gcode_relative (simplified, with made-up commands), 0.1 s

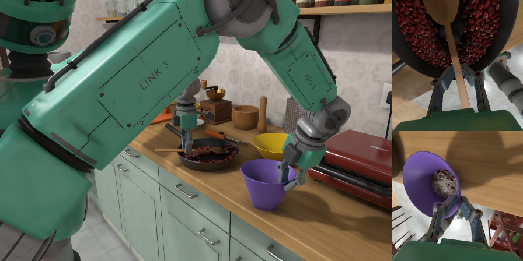R 550 -50 95, -8 34 -94, 21 -92 -35, 7. L 417 327 56, 0 1 -100, -3 -100 -1, 16. Base. Camera 140 -589 469, 30 89 -34, 94 -33 -2

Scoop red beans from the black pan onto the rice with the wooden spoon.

T1 G91 G1 X0.0 Y0.0 Z0.0 A0.0 B0.0 C0.0 S0.0
T2 G91 G1 X-2.1 Y0.1 Z1.0 A-0.1 B-2.1 C0.0 S0.0
